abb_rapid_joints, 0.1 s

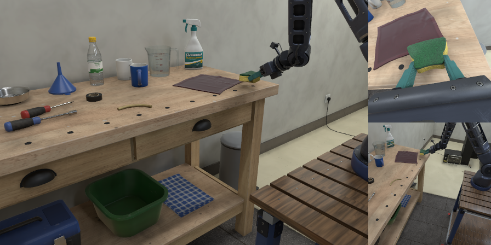R joints -3 35 -36 128 128 54 36, 797 -310 685, 83 10 -55, 12 -99 0, 60. Camera -74 772 1021, 73 -57 -38, -62 -79 0
MoveAbsJ [-2.6,34.8,-36.0,128.3,127.7,53.6,36.1], vmax, fine, tool0;
g_MoveTo 59.7;

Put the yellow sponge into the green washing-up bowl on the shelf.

MoveAbsJ [-2.9,34.4,-36.1,128.5,127.0,52.9,36.7], vmax, fine, tool0;
g_MoveTo 57.9;
